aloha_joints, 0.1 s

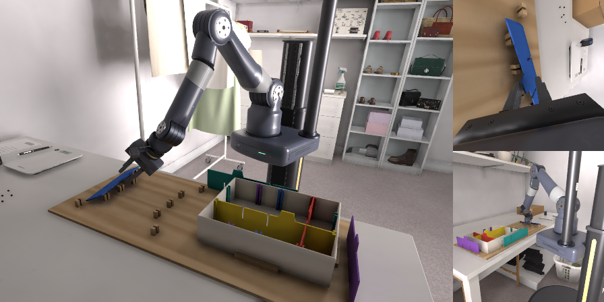R joints 2 59 87 -85 36 40, 605 -144 58, 39 -59 -71, 38 -60 71, 30. Torso joints 496. Base. Camera 955 624 452, -68 -64 -36, -69 72 4
[0.026, 1.035, 1.524, -1.482, 0.625, 0.697, 0.28, 0.496, 0.000, 0.000, 0.000]

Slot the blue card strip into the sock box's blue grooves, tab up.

[0.030, 1.039, 1.518, -1.485, 0.623, 0.695, 0.28, 0.496, 0.000, 0.000, 0.000]
